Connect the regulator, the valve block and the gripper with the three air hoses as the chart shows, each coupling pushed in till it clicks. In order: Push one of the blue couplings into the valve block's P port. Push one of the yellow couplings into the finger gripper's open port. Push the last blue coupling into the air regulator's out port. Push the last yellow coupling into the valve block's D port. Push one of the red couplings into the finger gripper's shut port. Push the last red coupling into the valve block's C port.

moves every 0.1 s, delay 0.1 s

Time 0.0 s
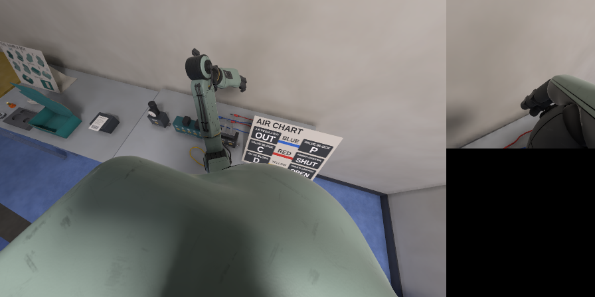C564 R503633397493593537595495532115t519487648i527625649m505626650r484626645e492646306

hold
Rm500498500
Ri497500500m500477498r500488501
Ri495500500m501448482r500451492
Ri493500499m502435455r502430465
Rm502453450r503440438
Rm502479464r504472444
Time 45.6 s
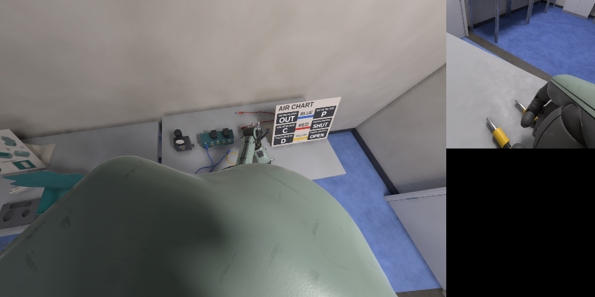C564 R569732346532592523535512407014t522532629i523580630m508552589r486548580e515660280

R511518504492500497500
R510518504495500498500
R508517502
R505512501
hold
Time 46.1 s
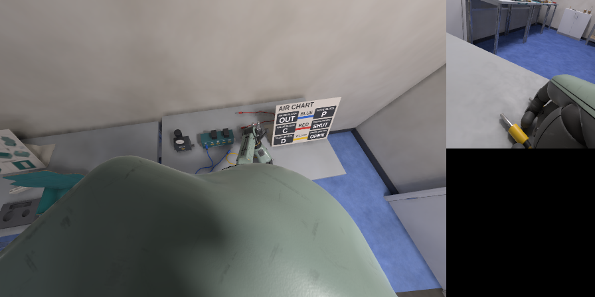C564 R575742347535593513535500406014t522533629i523580630m508552589r486548580e519655292

hold
hold
Rt500503500i501497500
Rt500505500i501495500
hold
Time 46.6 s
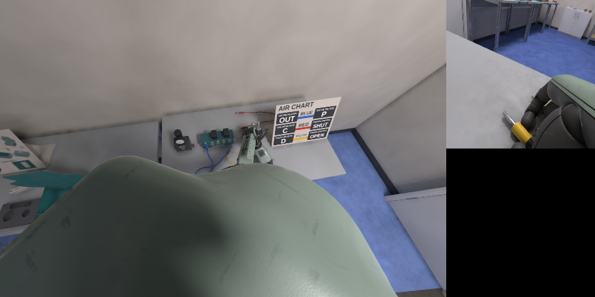C564 R575742347535593514535501406010t523535628i524577630m508552589r486548580e519655292

Ri500496500
Ri500496501
Rt499499501i500496501
Rt500501499i501497499r500500499
Rt500507496i501493495m500500497r500500497
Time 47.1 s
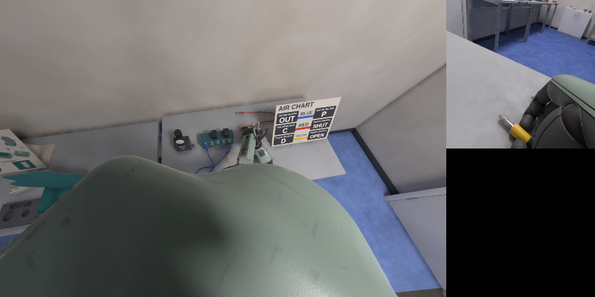C564 R575742347535593514535500406006t523537628i524572631m508552589r486548580e519655292

Rt501514493i502488492m500500496r500500496
Rt501514494i502488493
Rt501509497i501491497m500500496r500500497
Rt501504500i500495500m500500496r500500497
Ri500496500m500500496r500500497
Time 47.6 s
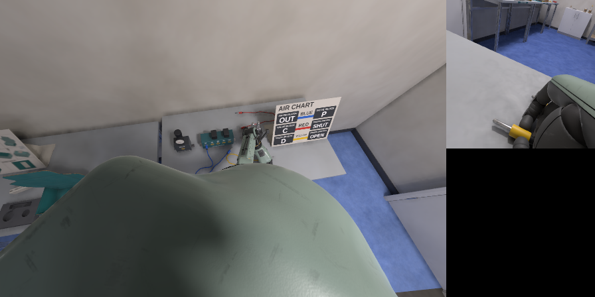C564 R575742347535593514535500406001t522541626i524570629m508552584r487549575e519655292

Rt501505499i501495498m500500496r500501497
Rt502507497i502493496m500500496r500501497
Rt502509496i502491495r500501497
Rt502510496i502490495m500501497r500501497
Rr500501497
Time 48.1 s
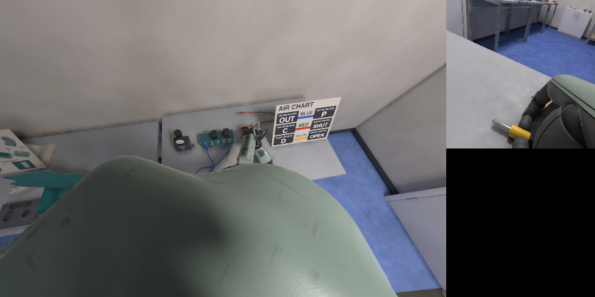C564 R575742347535593514535500406001t522541627i525570629m508552578r486550570e519655292

R500499500t502510496i502489495m500501498r500501498
R500496500t502507498i501493497m500501498r500501498
R500491500t502504499i500496498r500502499
R500485500m500501500r500501499
R500481499
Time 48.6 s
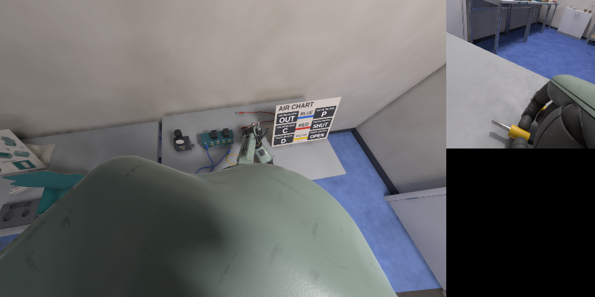C564 R574738347535593514535500406003t523540628i525570630m508554575r486552567e518656289

R500481500t501508498i501492497
R500485500t501510497i501490496
R500491500t501511496i502489495
R500495500
Rt501507497i501493496
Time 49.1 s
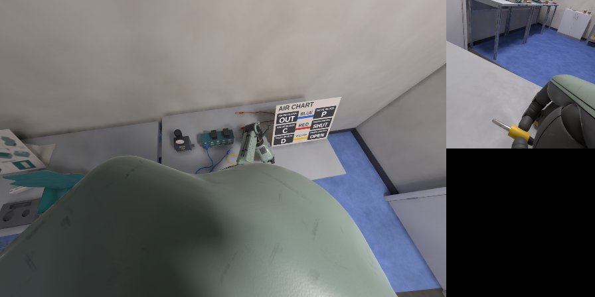C564 R574731347535593514535500406002t522541628i525569630m508554576r486552567e517657287

hold
Rt502507497
hold
R499499500501497501500
R497496499503492503500
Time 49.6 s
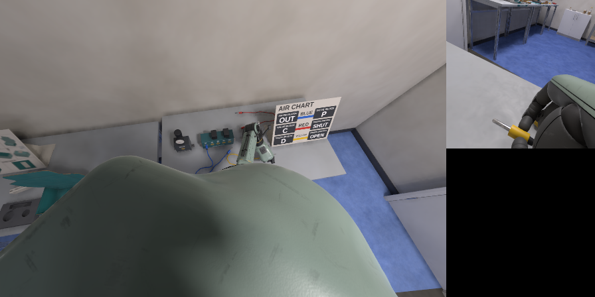C564 R574731347534593515537501407002t523540628i524570630m508554576r486552567e517658286

R495492498506486504500
R494490497508482505500t501508497
R493490497509480506500
R491490498510478507500t502510496i502491495
R491490499510475508500t502511495i502489494
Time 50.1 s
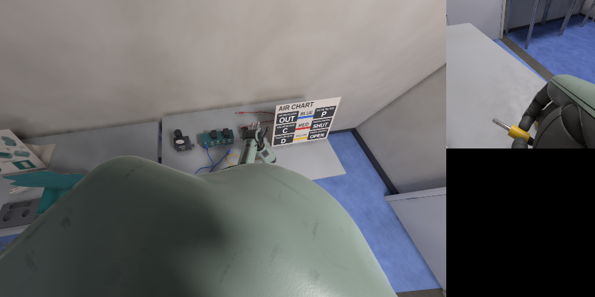C564 R571726347518592534562517423002t523541628i524570630m508554576r486552567e513663270

R490492501510474509500t502513494i502488493
R489494503510475509500t503514493i503486492
R488497506509475509500t503516493i503485492
R487500509507474510500
R485505513506474511500
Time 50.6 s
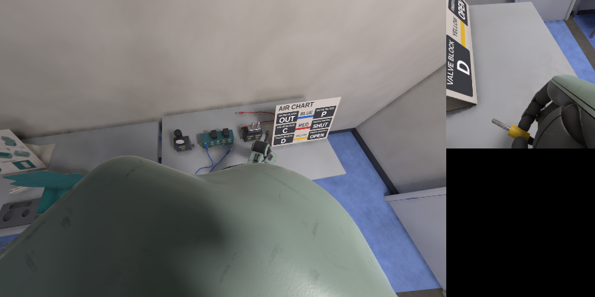C564 R563723350481585550585540464001t523541628i525569630m508554576r486552567e509666252

R483509517504474511500
R482513520502474511500
R482516521501476511500
R483515520501479509500
R485513517500482508500
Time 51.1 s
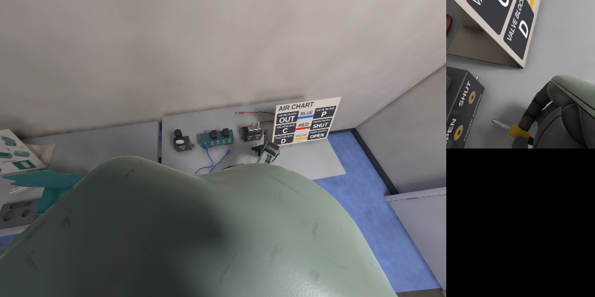C564 R550729360441574534580559511001t523541628i524569630m508554576r486552567e514665260

R489510513500487506500
R493507509500492504500
R496504505499496502500
hold
Rt502512495i502488494
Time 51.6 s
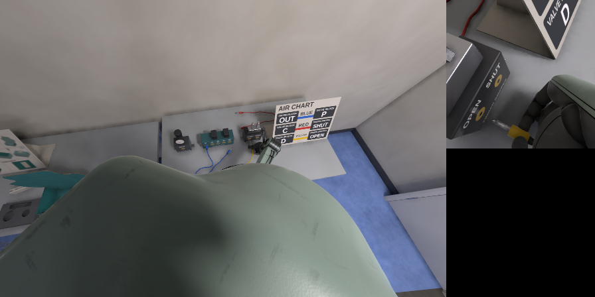C564 R546732364432570524574564522001t523541628i524569630m508554576r486552567e518664266

Rt502507497i502492496m500500499
R500500501
R499500507499499500500
R498500514497498499500i500492496
R498500516
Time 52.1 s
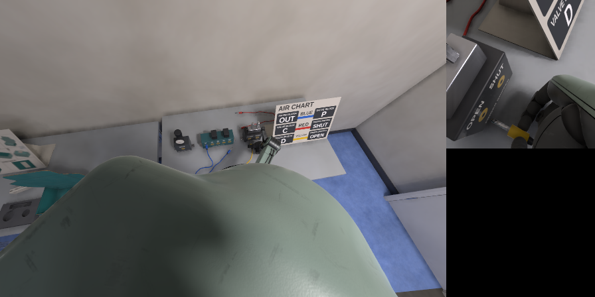C564 R546732366432570523574564522002t523541628i525570631m508554575r486552567e519663268

R498500513
R499500506
R500499502m500500501
hold
hold
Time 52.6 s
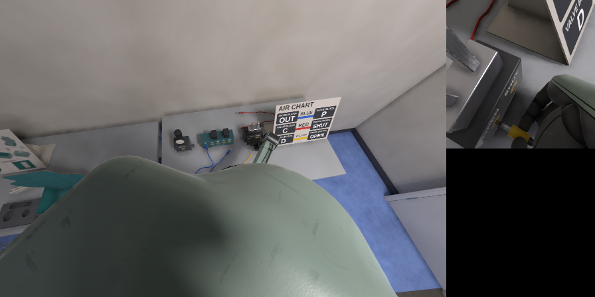C564 R545732370433571521574564521002t523541628i524569631m508554575r486552567e521662273

R500500504
R499500507
R499500508
R499500509t502508497
R498499509t503510496i502490495
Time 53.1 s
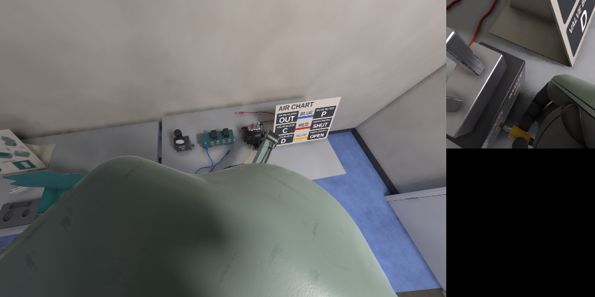C564 R545732373433571521574564521002t522541628i524569630m508554576r486552567e521661276

R498500507t502508497i501492496
R499500503t501503499i501497499
R500500501t500499500i500501500
hold
R499500500t500499500i500501500
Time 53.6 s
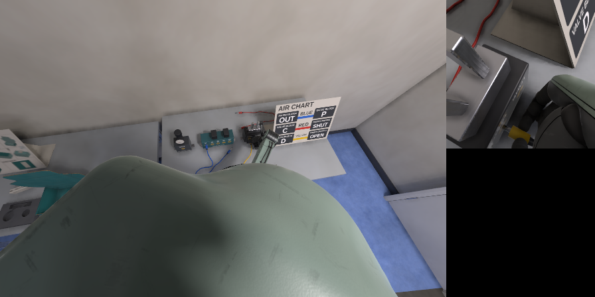C564 R545732374433571521574564521004t522539628i524571631m508554576r486552567e521661276

R499500496498503500500i500501500
R500501491496507500500t500498500i499502500
R500501488495508499500i499502500
R500501489495508499500t500498500
R500501494497505500500t500499500i500502500m500499503r500499503
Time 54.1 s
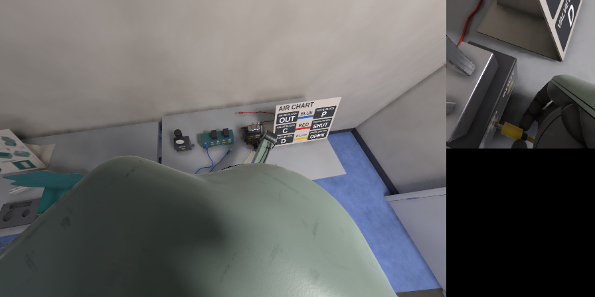C564 R545732370436573524576564510007t522537628i524573631m508554576r486552567e520662273

Rt500501500m500499507r500498506
R501500500499500500500r500499506
Ri500498500m499499511r500498510
Rt500504501i500495500r500498508
hold
